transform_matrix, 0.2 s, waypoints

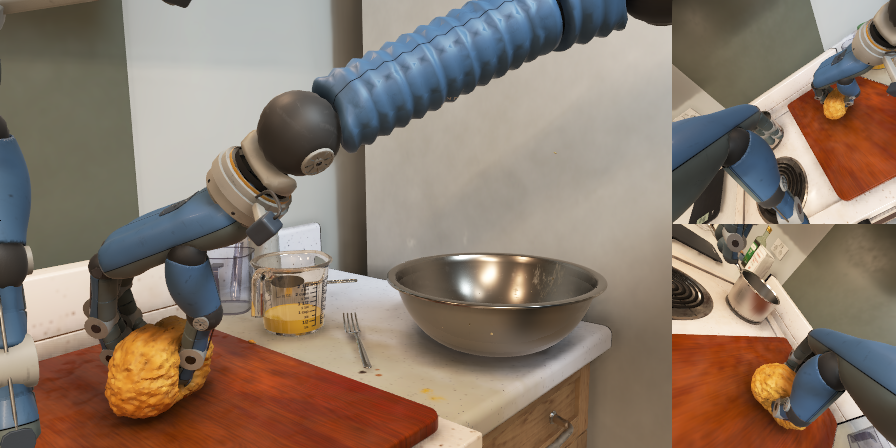R 834 299 76, 25 -9 -96, 80 58 16, 36, tips 28 44 198, 37 103 200, 7 108 200, -22 113 193. L 643 540 192, 0 0 -100, -100 0 0, 154, tips 26 17 196, 37 -167 198, 7 -168 200, -22 -169 194. Camera 201 644 345, 69 -70 -17, -72 -70 -3
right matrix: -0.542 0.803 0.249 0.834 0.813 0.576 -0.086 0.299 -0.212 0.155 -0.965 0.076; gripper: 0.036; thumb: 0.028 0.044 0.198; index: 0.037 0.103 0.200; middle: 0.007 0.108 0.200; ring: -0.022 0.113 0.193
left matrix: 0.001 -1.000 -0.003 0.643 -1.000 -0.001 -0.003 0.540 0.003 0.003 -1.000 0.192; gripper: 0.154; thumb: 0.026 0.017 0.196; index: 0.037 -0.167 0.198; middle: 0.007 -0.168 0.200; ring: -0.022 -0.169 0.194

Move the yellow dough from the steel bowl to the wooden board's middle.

right matrix: -0.536 0.804 0.256 0.834 0.816 0.572 -0.087 0.299 -0.217 0.162 -0.963 0.074; gripper: 0.089; thumb: 0.026 0.010 0.199; index: 0.037 0.140 0.201; middle: 0.007 0.138 0.200; ring: -0.022 0.140 0.195
left matrix: 0.000 -1.000 -0.001 0.644 -1.000 0.000 -0.001 0.539 0.001 0.001 -1.000 0.192
